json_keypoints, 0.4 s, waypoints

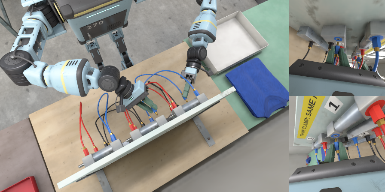R 660 -21 1173, 67 49 -56, 2 -76 -65, 15. L 657 167 1066, 69 -68 -24, -1 -34 94, 15. Base. Camera 783 -144 1853, -26 17 -95, 47 88 3
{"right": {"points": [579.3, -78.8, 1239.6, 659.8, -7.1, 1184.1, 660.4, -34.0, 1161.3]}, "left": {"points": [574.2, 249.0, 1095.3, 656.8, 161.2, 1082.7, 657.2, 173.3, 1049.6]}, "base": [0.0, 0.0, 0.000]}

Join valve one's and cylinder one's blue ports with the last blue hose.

{"right": {"points": [593.5, -78.6, 1239.8, 674.3, -12.8, 1179.4, 674.6, -28.0, 1166.5]}, "left": {"points": [588.0, 250.3, 1095.7, 671.0, 165.3, 1076.2, 671.2, 172.3, 1057.2]}, "base": [-0.1, 0.0, 0.000]}
